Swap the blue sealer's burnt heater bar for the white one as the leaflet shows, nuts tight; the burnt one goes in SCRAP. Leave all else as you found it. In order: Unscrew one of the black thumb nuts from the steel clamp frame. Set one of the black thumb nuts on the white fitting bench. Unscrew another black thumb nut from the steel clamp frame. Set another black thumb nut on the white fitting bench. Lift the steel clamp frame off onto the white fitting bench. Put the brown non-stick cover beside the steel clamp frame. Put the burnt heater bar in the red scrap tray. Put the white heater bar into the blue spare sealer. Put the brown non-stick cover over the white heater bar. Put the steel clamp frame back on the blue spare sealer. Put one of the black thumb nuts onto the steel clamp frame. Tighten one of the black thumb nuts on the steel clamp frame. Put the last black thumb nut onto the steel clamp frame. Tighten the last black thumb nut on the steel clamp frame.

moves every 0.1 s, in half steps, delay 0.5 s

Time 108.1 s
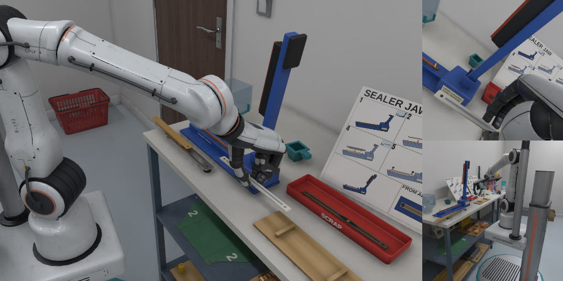C531 R523632439504600502584495554011t521551676i534583678m508583677r485560580l469560572e396544429

R459498600
R469498601504500502500
R481498604
R490500608
R502500607
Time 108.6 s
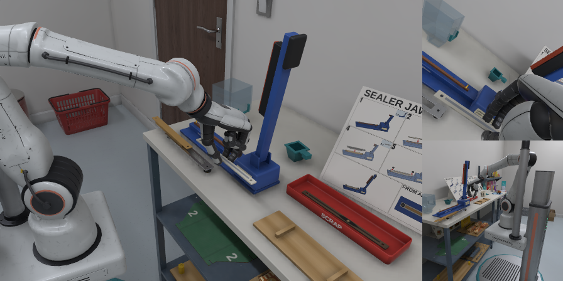C531 R507632463504600502584496554011t521551676i534583678m508583677r485560580l469560572e380548423

R511500606
R515504603
R514512593
R513530568
R509544541
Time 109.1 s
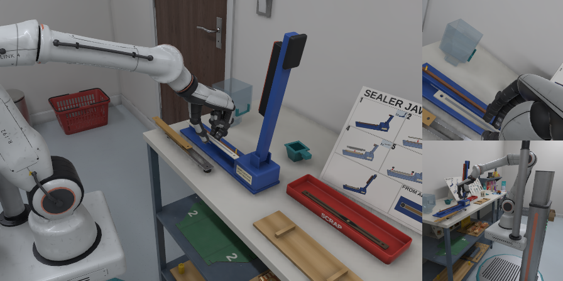C531 R499632491503600502584496554011t521550676i534583678m508583677r485560580l469560572e386547415

R506544519
R503536504
R502522498
R501508496
hold
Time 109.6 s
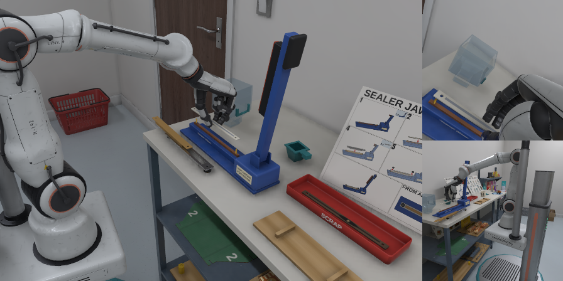C531 R502636517503600501584497555011t521551676i534583678m508583677r485560580l469560572e404544424

hold
hold
hold
R502500496
hold
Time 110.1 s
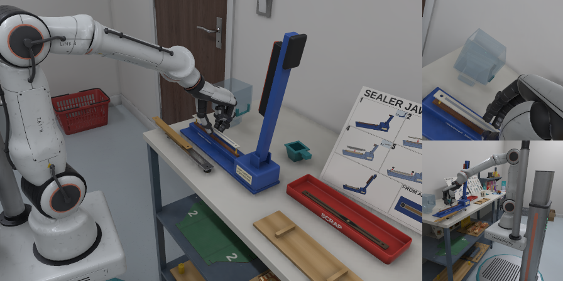C531 R502644520503600503584496555011t521551676i534583678m508583677r485560580l469560572e407544428

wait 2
R500502498
R500506498
R500508498
R500506498
R500506498
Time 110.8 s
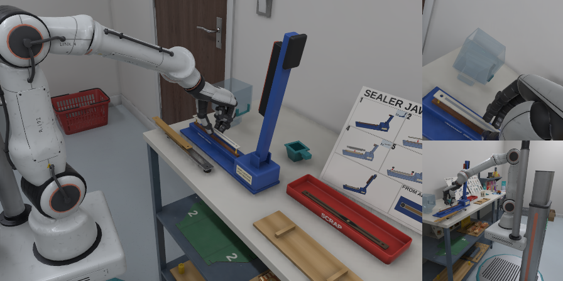C531 R503644520503600503584496555012t521550676i534583678m508583677r485560580l469560572e407544428

R500506498
hold
hold
hold
hold
